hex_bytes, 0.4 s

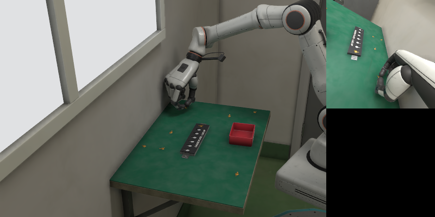R 55 746 1430, 1 100 0, -74 0 -67, 0, tips 24 54 154, 26 80 157, 9 63 96, -14 59 85, -31 57 77. Camera 767, -2 46 89, 100 4 0

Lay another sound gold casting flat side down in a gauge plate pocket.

89E84B78E7F2806A94FFF8008008008097F47FE800800800800800800800800800
